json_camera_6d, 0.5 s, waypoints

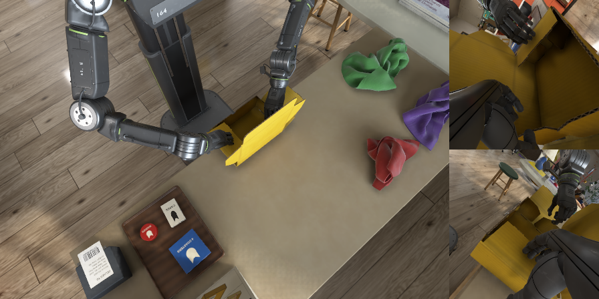R -25 -17 942, 8 37 93, 78 -61 17, 69, tips 13 -2 105, 17 80 105, 5 80 105, -10 81 102, -23 81 89. L 181 -126 984, 25 58 77, 49 -77 42, 17, tips 14 -19 91, 14 -61 92, 5 -38 70, -8 -33 55, -18 -33 49. Base. Camera 944, -6 -38 -92
{"right": {"position": [-0.025, -0.017, 0.942], "rotation": [-0.624, -0.705, 0.336, 0.777, -0.607, 0.170], "gripper": 0.069, "thumb": [0.013, -0.002, 0.105], "index": [0.017, 0.080, 0.105], "middle": [0.005, 0.080, 0.105], "ring": [-0.010, 0.081, 0.102], "little": [-0.023, 0.081, 0.089]}, "left": {"position": [0.181, -0.126, 0.984], "rotation": [-0.836, -0.269, 0.478, 0.486, -0.767, 0.419], "gripper": 0.017, "thumb": [0.014, -0.019, 0.091], "index": [0.014, -0.061, 0.092], "middle": [0.005, -0.038, 0.070], "ring": [-0.008, -0.033, 0.055], "little": [-0.018, -0.033, 0.049]}, "base": [0.000, 0.000, 0.000]}

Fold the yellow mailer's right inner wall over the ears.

{"right": {"position": [-0.027, -0.012, 0.950], "rotation": [-0.622, -0.710, 0.329, 0.781, -0.593, 0.196], "gripper": 0.071, "thumb": [0.013, -0.002, 0.105], "index": [0.017, 0.081, 0.105], "middle": [0.002, 0.084, 0.107], "ring": [-0.010, 0.081, 0.102], "little": [-0.023, 0.082, 0.089]}, "left": {"position": [0.196, -0.187, 0.913], "rotation": [-0.816, -0.356, 0.456, 0.544, -0.739, 0.398], "gripper": 0.037, "thumb": [0.012, -0.004, 0.097], "index": [0.013, -0.074, 0.097], "middle": [0.006, -0.037, 0.063], "ring": [-0.008, -0.034, 0.055], "little": [-0.017, -0.033, 0.050]}, "base": [0.000, 0.000, 0.000]}
